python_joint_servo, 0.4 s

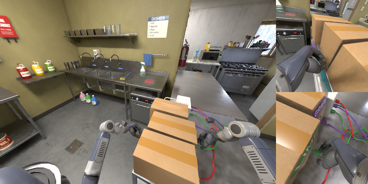R joints 43 56 -54 79 54 -89 31, 554 -218 97, -30 35 -89, 94 -7 -35, 30, tips 15 25 124, 24 69 126, 6 69 125, -10 40 66, -21 39 59. L joints 39 18 -25 96 54 -80 5, 501 150 74, -6 -70 -71, -100 8 0, 3, tips 15 -38 124, 24 -56 125, 6 -56 125, -10 -40 66, -22 -39 59. Torso joints 641. Base. Camera 120 30 638, 82 29 -49, 33 -94 0
right.servo_j([0.750, 0.974, -0.949, 1.386, 0.943, -1.560, 0.543])
right.gripper.move(0.030)
right.move_thumb(0.015, 0.025, 0.124)
right.move_index(0.024, 0.069, 0.126)
right.move_middle(0.006, 0.069, 0.125)
right.move_ring(-0.010, 0.040, 0.066)
right.move_little(-0.021, 0.039, 0.059)
left.servo_j([0.678, 0.308, -0.440, 1.684, 0.944, -1.393, 0.088])
left.gripper.move(0.003)
left.move_thumb(0.015, -0.038, 0.124)
left.move_index(0.024, -0.056, 0.125)
left.move_middle(0.006, -0.056, 0.125)
left.move_ring(-0.010, -0.040, 0.066)
left.move_little(-0.022, -0.039, 0.059)
torso.move(0.641)
base.move(0.000, 0.000, 0.000)

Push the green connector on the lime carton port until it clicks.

right.servo_j([0.721, 0.926, -0.969, 1.334, 0.896, -1.481, 0.525])
right.gripper.move(0.018)
right.move_thumb(0.015, 0.030, 0.124)
right.move_index(0.024, 0.061, 0.126)
right.move_middle(0.006, 0.063, 0.125)
right.move_little(-0.022, 0.040, 0.058)
left.servo_j([0.600, 0.358, -0.463, 1.626, 0.921, -1.310, 0.146])
left.move_index(0.023, -0.056, 0.125)
left.move_middle(0.006, -0.055, 0.125)
left.move_ring(-0.010, -0.040, 0.065)
left.move_little(-0.021, -0.039, 0.059)
